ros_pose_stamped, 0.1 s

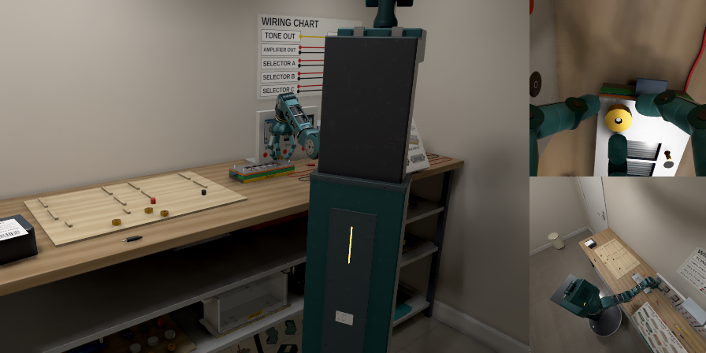R 448 448 60, 0 0 -100, -79 -61 0, 38, tips 0 -26 151, 23 13 151, -24 14 152. Base. Camera -1172 -204 503, 87 39 -29, 41 -91 2
pose: {position: {x: 0.4485, y: 0.4480, z: 0.0603}, orientation: {x: -0.898, y: 0.440, z: 0.000, w: 0.001}}
gripper: {position: 0.0377}
thumb: {thumb_x: 0.0000, thumb_y: -0.0264, thumb_z: 0.1512}
index: {index_x: 0.0232, index_y: 0.0134, index_z: 0.1515}
middle: {middle_x: -0.0244, middle_y: 0.0141, middle_z: 0.1515}
base: {forward: 0.0000, left: 0.0000, turn_left: 0.000}

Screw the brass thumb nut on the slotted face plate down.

pose: {position: {x: 0.4481, y: 0.4483, z: 0.0602}, orientation: {x: -0.898, y: 0.440, z: 0.000, w: 0.001}}
gripper: {position: 0.0350}
thumb: {thumb_x: 0.0000, thumb_y: -0.0244, thumb_z: 0.1522}
index: {index_x: 0.0212, index_y: 0.0124, index_z: 0.1525}
middle: {middle_x: -0.0224, middle_y: 0.0131, middle_z: 0.1525}
base: {forward: -0.0001, left: 0.0000, turn_left: 0.001}
